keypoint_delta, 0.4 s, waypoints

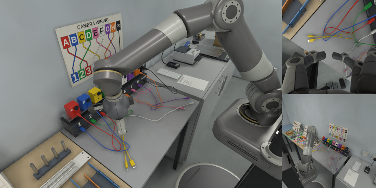R -76 535 493, 9 98 15, -20 -13 97, 16, tips 0 -21 158, 30 124 158, 0 19 160, -30 124 157. Base. Camera 1558, 0 60 80, 100 -1 0

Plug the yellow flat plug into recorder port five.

R507549491483500470535502472t500500500i500501499m500500500r500499500 B500500499
